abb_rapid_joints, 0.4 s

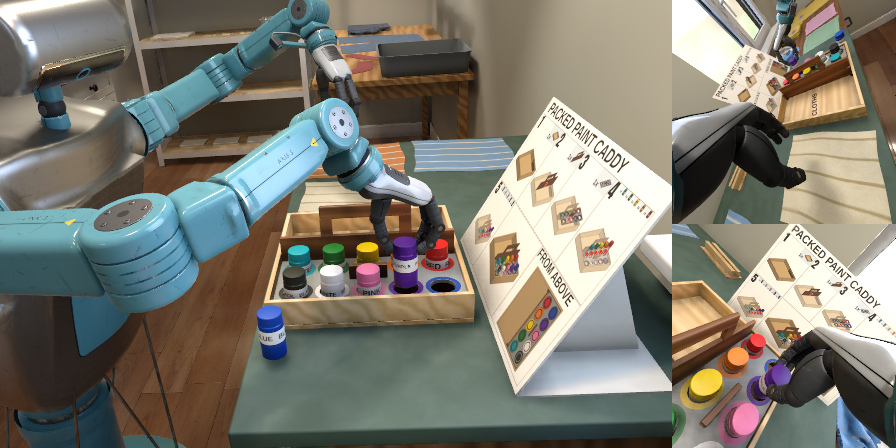R joints 112 16 -82 81 68 -71 53, 658 2 119, -2 10 -99, 96 27 1, 29, tips 15 24 124, 21 68 125, 4 68 125. L joints 128 82 -80 95 114 -87 -27, 493 412 204, 0 0 -100, -68 73 0, 54, tips 15 -12 124, 22 -81 126, 4 -81 126. Torso joints 136. Base. Camera 719 -767 518, -19 89 -42, 98 17 -7
T_ROB_R: MoveAbsJ [112.4,16.2,-82.3,80.7,67.6,-71.1,53.4], vmax, fine, tool0;
T_ROB_R: g_MoveTo 29.0;
T_ROB_R: Set_thumb [15.0,23.9,124.1];
T_ROB_R: Set_index [21.2,67.6,125.4];
T_ROB_R: Set_middle [4.4,68.2,125.1];
T_ROB_L: MoveAbsJ [127.7,81.8,-80.3,95.5,114.4,-86.8,-27.1], vmax, fine, tool0;
T_ROB_L: g_MoveTo 53.6;
T_ROB_L: Set_thumb [14.8,-12.5,124.5];
T_ROB_L: Set_index [21.6,-81.1,125.5];
T_ROB_L: Set_middle [3.8,-81.0,125.7];
Set_torso [136.3];
Set_base [0.0,0.0,0.0];

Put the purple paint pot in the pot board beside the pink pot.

T_ROB_R: MoveAbsJ [112.2,16.3,-82.4,80.9,67.3,-70.9,53.6], vmax, fine, tool0;
T_ROB_R: g_MoveTo 14.0;
T_ROB_R: Set_thumb [16.2,40.0,120.2];
T_ROB_R: Set_index [20.6,56.1,122.5];
T_ROB_R: Set_middle [4.0,62.6,123.0];
T_ROB_L: g_MoveTo 53.9;
T_ROB_L: Set_thumb [14.8,-12.2,124.5];
T_ROB_L: Set_index [21.5,-80.4,125.5];
T_ROB_L: Set_middle [3.8,-80.6,125.7];
